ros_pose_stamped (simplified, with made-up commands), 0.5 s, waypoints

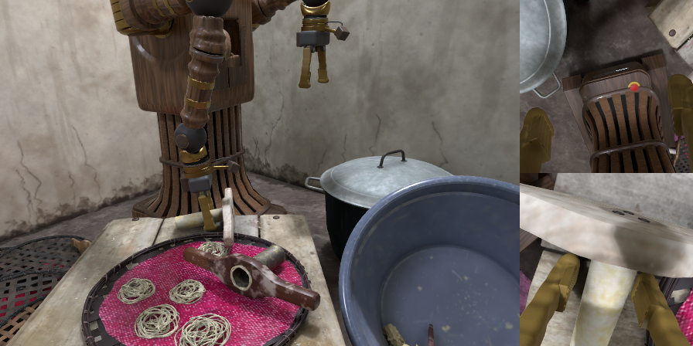R 291 -314 24, 11 8 -99, 60 -80 0, 48. L 430 -23 326, 0 0 -100, 0 -100 0, 100. Camera 850 -940 435, -51 79 -34, 84 54 -4
right_pose: {position: {x: 0.2910, y: -0.3140, z: 0.0236}, orientation: {x: -0.947, y: -0.315, z: -0.064, w: 0.019}}
right_gripper: {position: 0.0477}
left_pose: {position: {x: 0.4302, y: -0.0226, z: 0.3256}, orientation: {x: -1.000, y: 0.000, z: 0.001, w: 0.000}}
left_gripper: {position: 0.1000}

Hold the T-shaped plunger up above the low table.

right_pose: {position: {x: 0.2909, y: -0.3148, z: 0.0243}, orientation: {x: -0.947, y: -0.315, z: -0.066, w: 0.020}}
right_gripper: {position: 0.0004}
left_pose: {position: {x: 0.4301, y: -0.0226, z: 0.3256}, orientation: {x: -1.000, y: 0.000, z: 0.000, w: 0.000}}
